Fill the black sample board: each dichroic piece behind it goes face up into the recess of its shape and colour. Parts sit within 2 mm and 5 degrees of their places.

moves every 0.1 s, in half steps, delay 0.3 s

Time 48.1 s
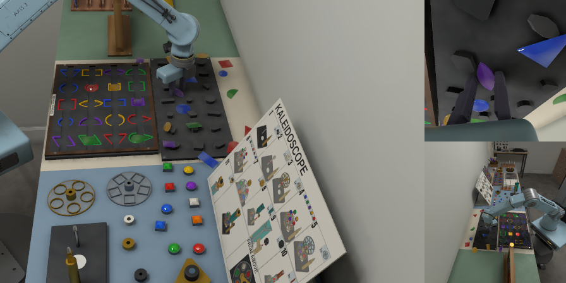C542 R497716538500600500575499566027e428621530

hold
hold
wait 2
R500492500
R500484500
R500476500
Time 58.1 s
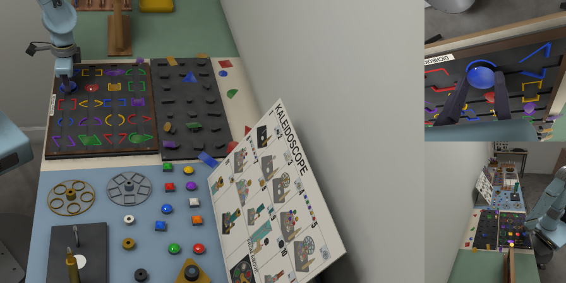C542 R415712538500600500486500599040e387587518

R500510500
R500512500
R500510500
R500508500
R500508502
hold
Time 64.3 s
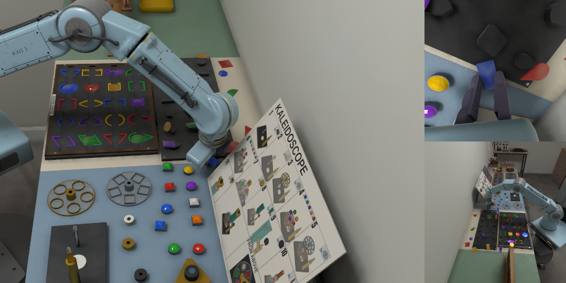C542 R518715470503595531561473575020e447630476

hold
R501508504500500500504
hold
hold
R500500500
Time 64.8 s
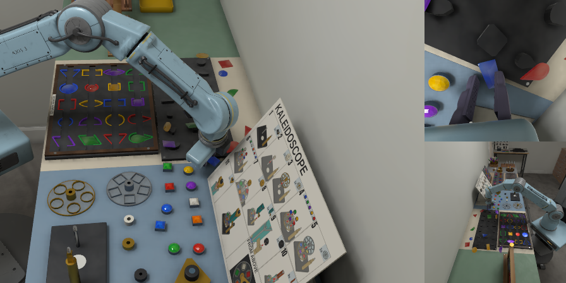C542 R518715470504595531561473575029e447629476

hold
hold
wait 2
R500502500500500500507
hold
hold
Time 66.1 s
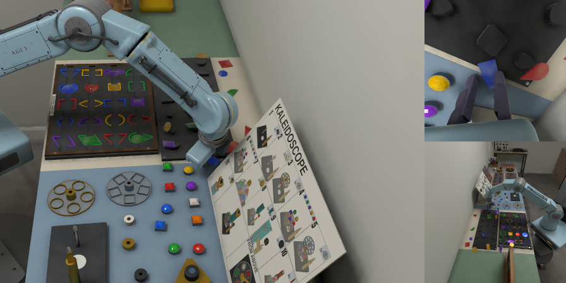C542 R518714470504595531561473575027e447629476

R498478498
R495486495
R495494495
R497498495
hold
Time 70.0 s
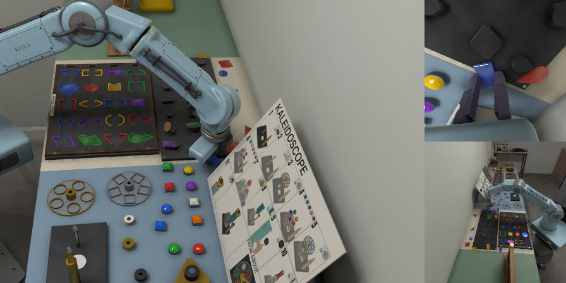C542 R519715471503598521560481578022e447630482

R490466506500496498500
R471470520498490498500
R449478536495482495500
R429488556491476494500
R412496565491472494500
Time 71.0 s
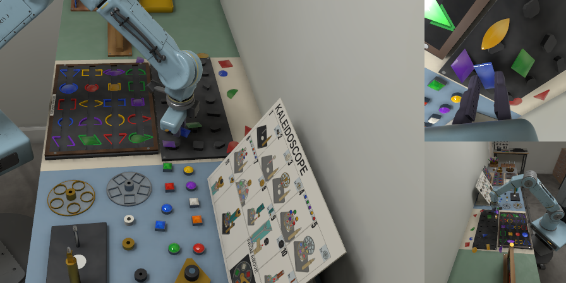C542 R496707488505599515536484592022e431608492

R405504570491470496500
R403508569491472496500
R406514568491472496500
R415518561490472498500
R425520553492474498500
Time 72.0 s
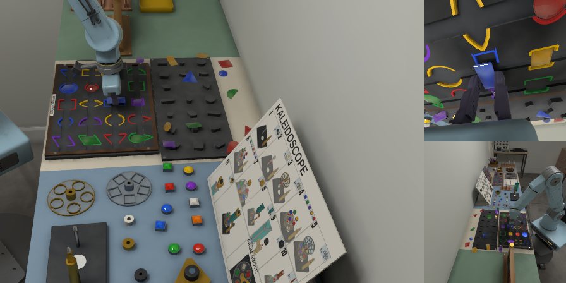C542 R451712521509600502487499599022e404592511

hold
R502506500
R500510500
R500512500
R500510500
R500508500
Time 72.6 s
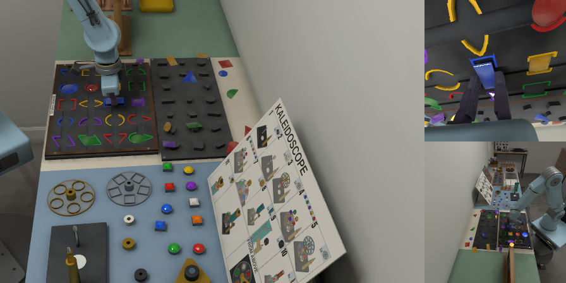C542 R450713521509600502486499599022e404592512

R500508500
hold
hold
hold
R500502500500500500510
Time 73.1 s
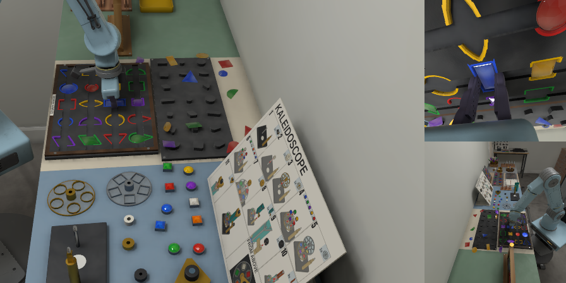C542 R450715521509600502486500599022e406594513

R500502502500500500504
R500500502
R500492500
R500484500
R502474500
R508470502500498500506
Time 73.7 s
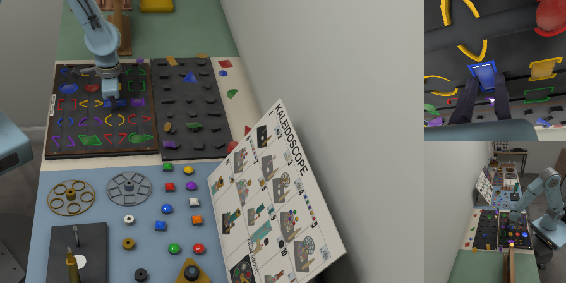C542 R450715521509600501486500599026e406594513

R525476507502490500500
R550484513502480498500
R580492519502472498500
R600498528504466499496
R612502530505464497500
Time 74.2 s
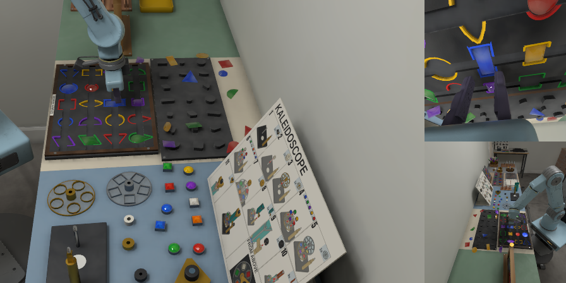C542 R454709523509600503481499598032e403592511

R614500531505464495500
R616500531505464495500
R616502531505464495500
R616500531503464495500
R614500531504464493500
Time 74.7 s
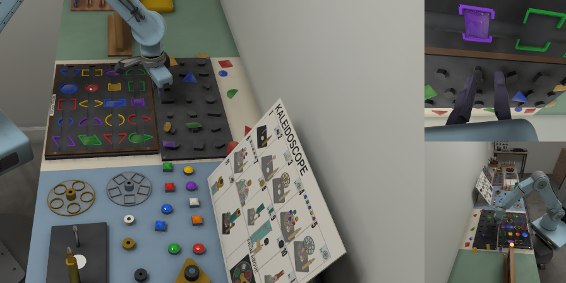C542 R482708530509599509450497587028e419601509

R610504530506466493500
R605508527506468493500
R593510526504470493500
R581510524503474495500
R568510519503478495500
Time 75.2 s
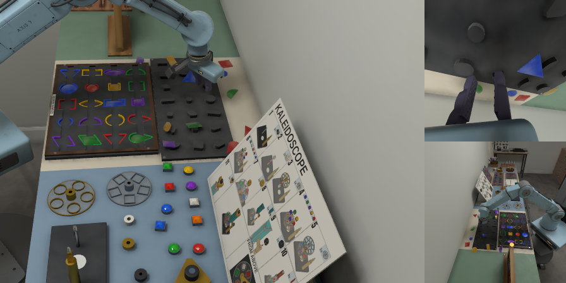C542 R513709538510598516424497565028e438619507

R546510512501484494500
R523506507501490496500
R507502504
hold
hold
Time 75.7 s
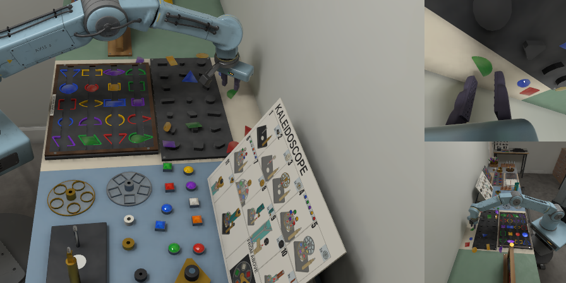C542 R531711543511597520412500548028e450641508

R502512500
R502522500
R500524500
R500520500
R500516498
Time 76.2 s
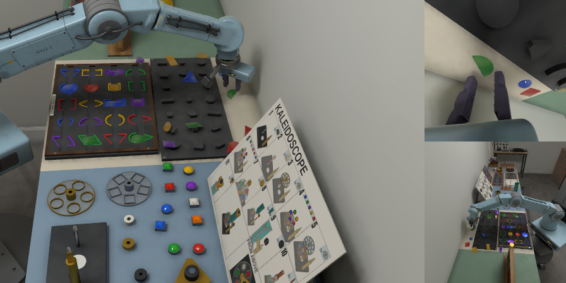C542 R532713543511597520412500547028e451643509

R500510500
R500504500
hold
hold
R500500500500500500493
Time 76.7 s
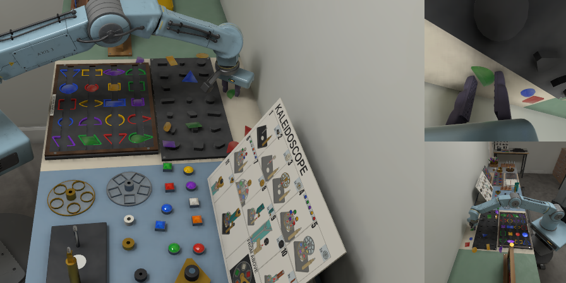C542 R532717543511597520412500547028e452645509

hold
hold
R500500500500500500494
hold
hold
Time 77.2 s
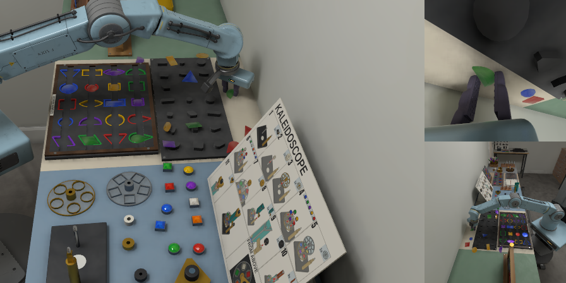C542 R532717543511597520412500547023e452645509

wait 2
R500492500
R500482500
R498470502500502500500
R489466502500504502500
R465470509498514502500
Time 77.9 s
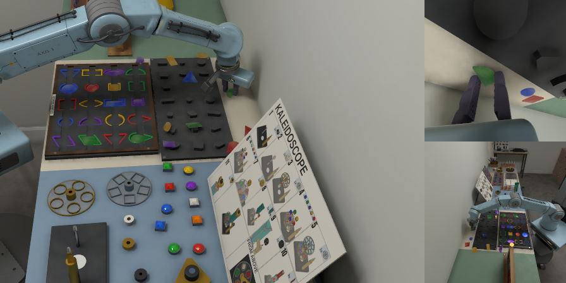C542 R532716543511597520412500547023e452645509

R439478516498526502500
R418488521498532502500
R409496521498534502500
R400500525498536502500
R389500529498540502500
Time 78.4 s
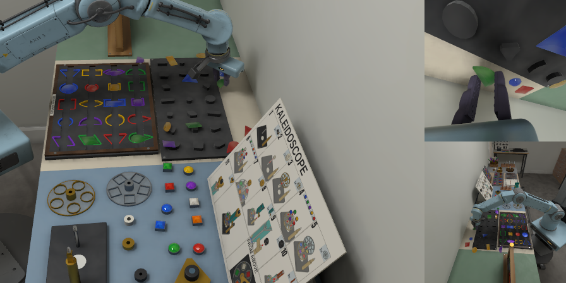C542 R522709545513598518420500559023e446633510

R385502530500540502500
R385500528500540500500
R383502528498542500500
R383506530498542500500
R392510528500540500500
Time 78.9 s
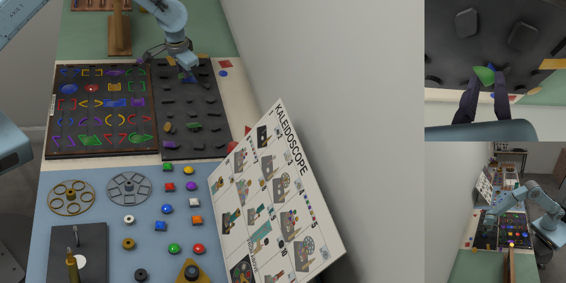C542 R494709553517598512446499584023e427612519

R402512526500538498500
R428512519500530498500
R459508512500518500500
R483504502500508500500
R494502501
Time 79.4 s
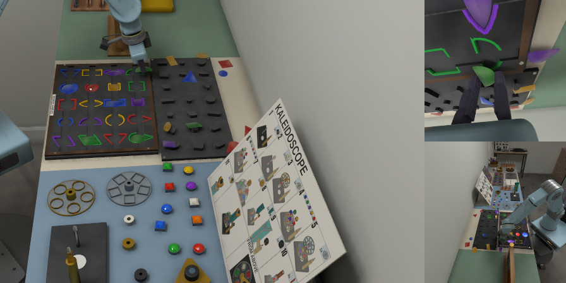C542 R465711560522597505480500598023e405602533

hold
hold
R500506500
R500512500500502502500
R502512500
R502510500
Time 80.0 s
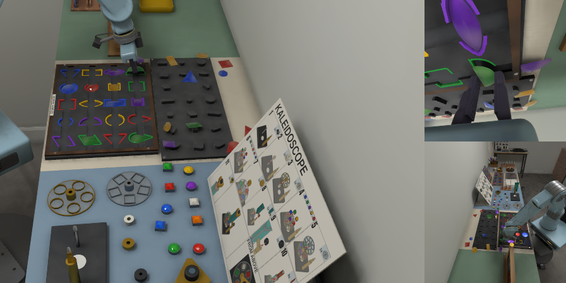C542 R461712561523597503486500599023e400602536

R500508500
R500508500
R500506500
hold
hold
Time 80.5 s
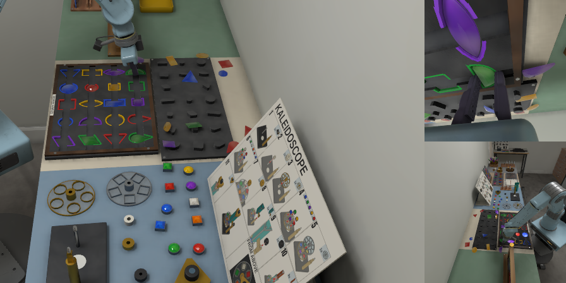C542 R461715561522598503487500599023e402603537

R500502500500500500510
R500502500500500500504
hold
hold
hold
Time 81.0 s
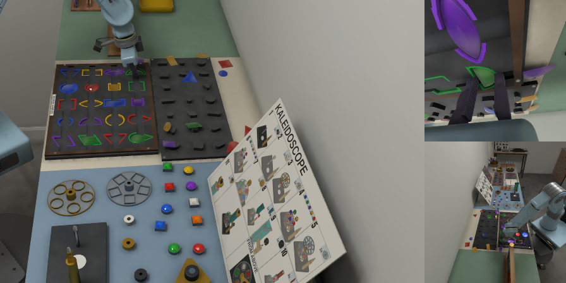C542 R461715561522597503487500599031e402604538

hold
R500498502
R500492502
R500484500
R500480500502500500500
R503482495503512503505
R507488487509532508500
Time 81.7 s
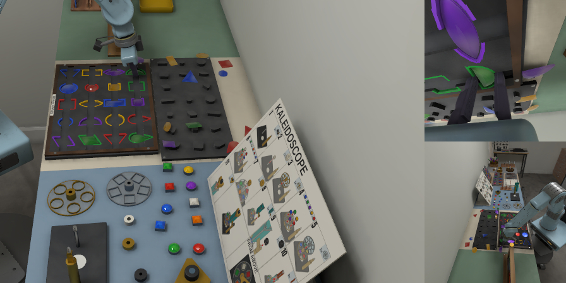C542 R461715561522598503487500599027e401603537

R512494480512550513500
R518498475513566517500
R520502482514576519497
R518502492514580521500
R515500507510580521500e508524528
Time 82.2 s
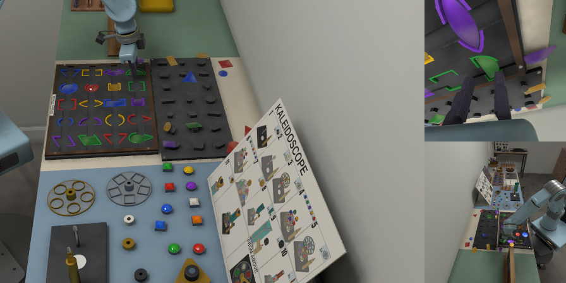C542 R463711559518598504509494599032e402602535

R511500523506578522500
R507500542506578522500
R506500557504580521500
R502500566499578522500
R499502569497572522500
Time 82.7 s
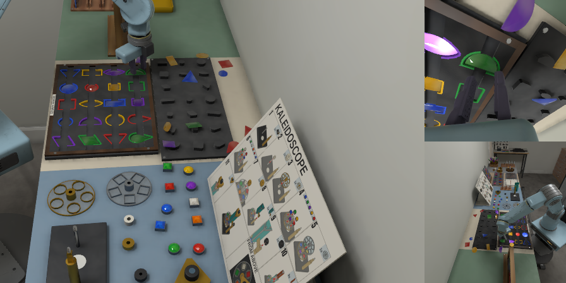C542 R467711558502600507575493566029e405607540

R498502557498558518500
R499500534500536510500
R501500515499518504500
R501500504500506502500
R500500502
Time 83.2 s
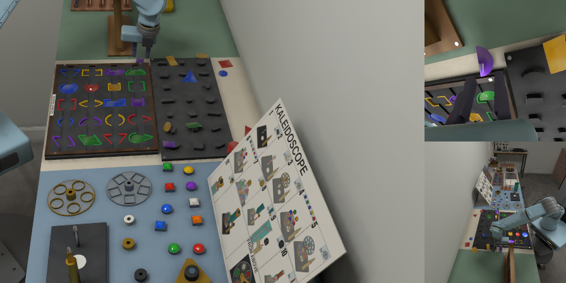C542 R467711575488599510599511503029e406619552

hold
hold
R500504500495500497500
R498508498489498494500
R498512500489498494500
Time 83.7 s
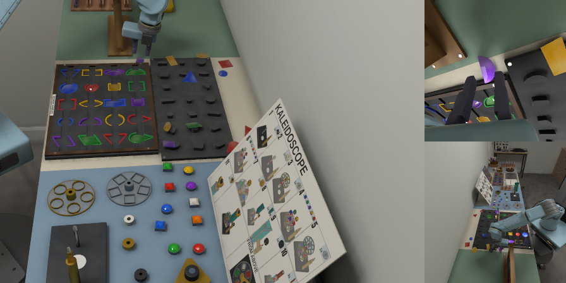C542 R468711577487599511599514495029e406620553

R500514498491500494500
R498516500
R496518501
R500516500
R500510500
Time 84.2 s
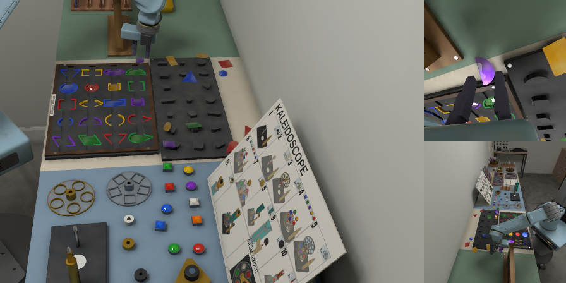C542 R467713577491600504599509495029e403622557

R500504498
hold
hold
R500500502500500500492
hold
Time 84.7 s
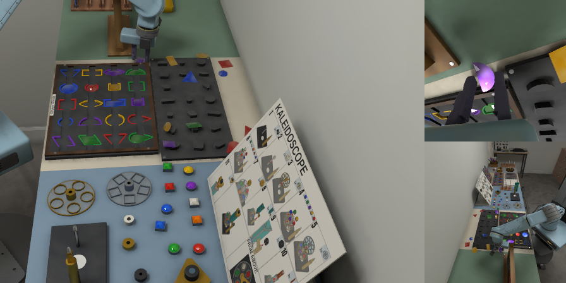C542 R467716577492600503600508495029e403624558

R500500500
R500500498500500500494
hold
R500500500
hold
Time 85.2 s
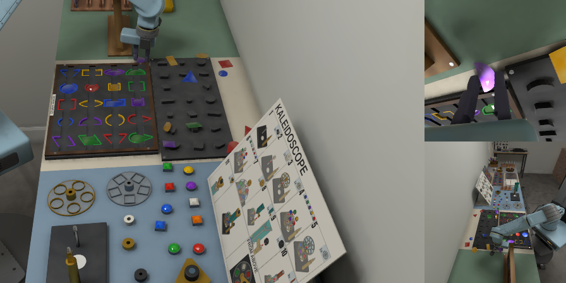C542 R467716577492600503600508495023e403624558

hold
R500492500
R500482500
R498472498500498500500
R497468493500494500500
R489472475502480500500
R480480451502464502500
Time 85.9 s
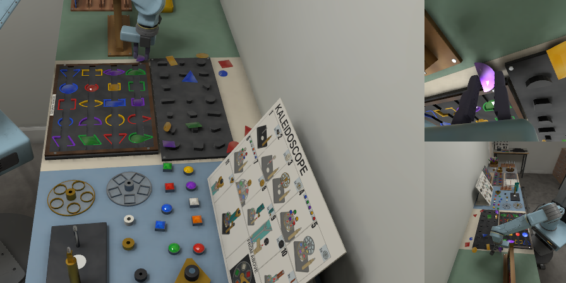C542 R467714577492600503600508495023e403623557

R471490424503448505500
R463496404503436505500
R460498393505432505500
R458500393507432506500
R457500395507434506500
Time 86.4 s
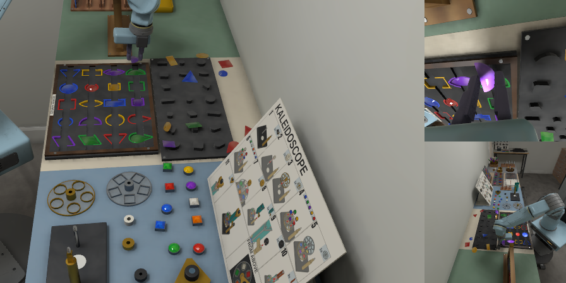C542 R462709564489599502596510527023e402613549

R458500393507432506500
R458500393507432506500
R458500393507434506500
R458504391509432506500
R460508393511432506500
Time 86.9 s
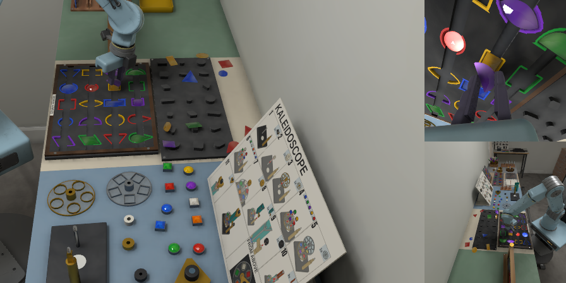C542 R450709534484599501560509580023e404599529

R462512404510436508500
R465512415509442506500
R477510444505460503500
R488508471503478503500
R496504489502490502500
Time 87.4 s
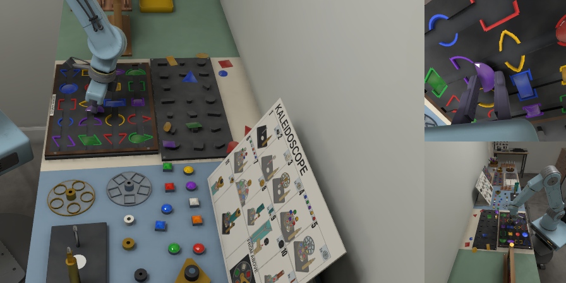C542 R439711507479598498502502600023e406592509

hold
hold
hold
R500506502
R500510502
R502510500
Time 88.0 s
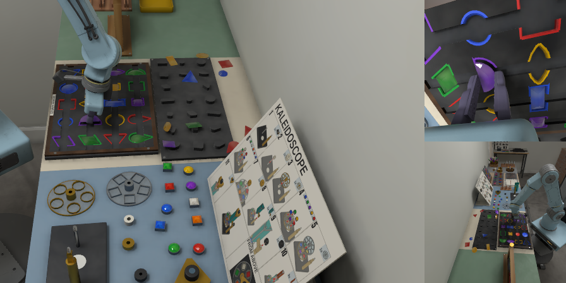C542 R436712501477597498486499599023e407592504

R502510500
R500510500
R500508502
R500504502
R500502500
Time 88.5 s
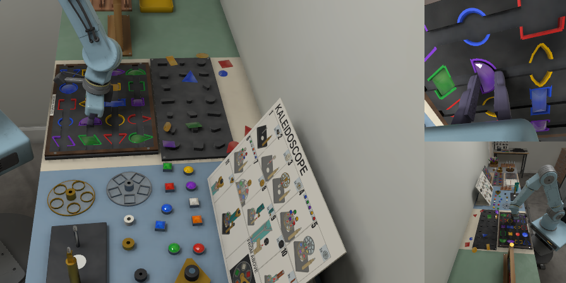C542 R437714501477597498486499599023e409593505

hold
hold
R500502500500500500510
R500502500500500500504
hold
hold
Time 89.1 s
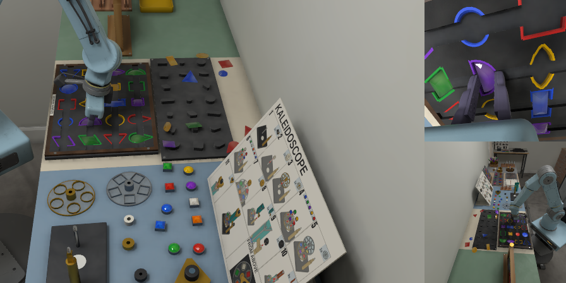C542 R437715501478597497486499599023e410594505

R500494500
R500484502
R500472502
R502460500500502500500
R519458498497512497515
R542464497491526494500
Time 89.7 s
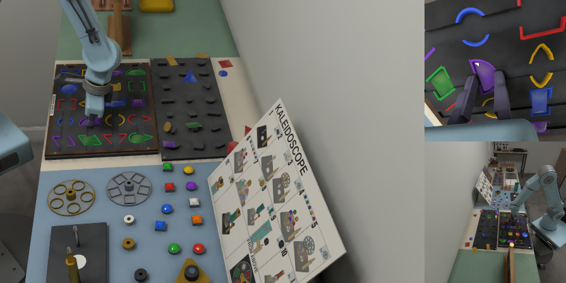C542 R437714501478597497486499599027e409593505

R572478499488542491500
R600490499486556487500
R617498499485562484500
R626500496485566483500
R626502496487566483500
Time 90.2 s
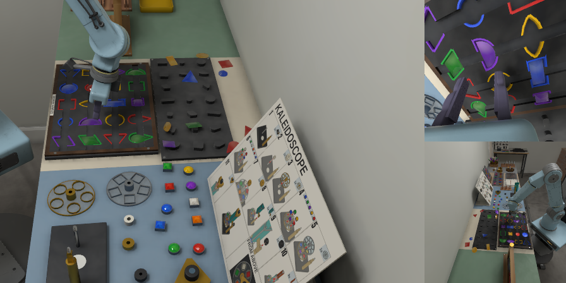C542 R445704501481598496506505600042e404591505

R626502496489566483500
R625504498492564482500
R625506498492564480500
R619510497494564480500
R609512499496560481500
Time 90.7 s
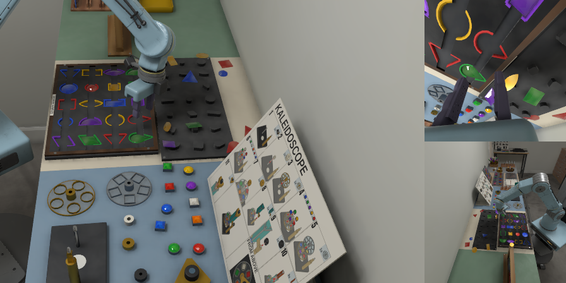C542 R479704500492599491563512577042e419604516

R582512497498548483500
R547510498498530489500
R523506499499516494500
hold
hold
